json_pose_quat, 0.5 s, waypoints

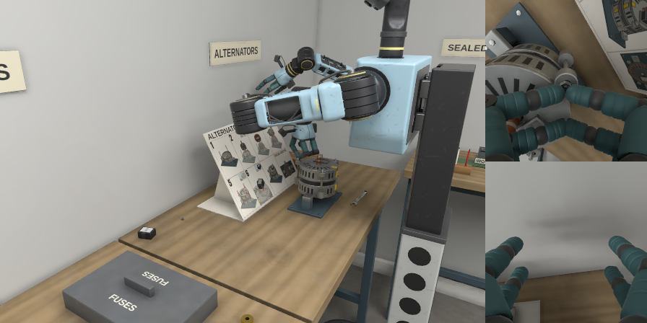R 585 -301 330, 78 -9 -61, -11 -99 0, 87, tips 19 -52 131, 19 52 131, -19 52 131, -19 -52 131. L 306 -57 142, -5 -6 -100, 79 -61 0, 0, tips 19 7 109, 19 -9 109, -19 -5 107, -19 5 107. Base. Camera -151 1065 565, 50 -79 -34, -85 -53 0
{"right": {"position": [0.585, -0.301, 0.330], "rotation": [0.025, 0.897, -0.051, 0.439], "gripper": 0.087, "thumb": [0.019, -0.052, 0.131], "index": [0.019, 0.052, 0.131], "middle": [-0.019, 0.052, 0.131], "ring": [-0.019, -0.052, 0.131]}, "left": {"position": [0.306, -0.057, 0.142], "rotation": [0.016, 0.898, 0.439, -0.035], "gripper": 0.000, "thumb": [0.019, 0.007, 0.109], "index": [0.019, -0.009, 0.109], "middle": [-0.019, -0.005, 0.107], "ring": [-0.019, 0.005, 0.107]}, "base": [0.000, 0.000, 0.000]}

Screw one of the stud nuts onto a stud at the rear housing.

{"right": {"position": [0.586, -0.301, 0.330]}, "left": {"position": [0.300, -0.034, 0.140], "rotation": [-0.011, 0.977, -0.208, -0.041], "thumb": [0.019, -0.003, 0.099], "index": [0.019, 0.007, 0.095], "middle": [-0.019, 0.007, 0.096], "ring": [-0.019, -0.007, 0.096]}}
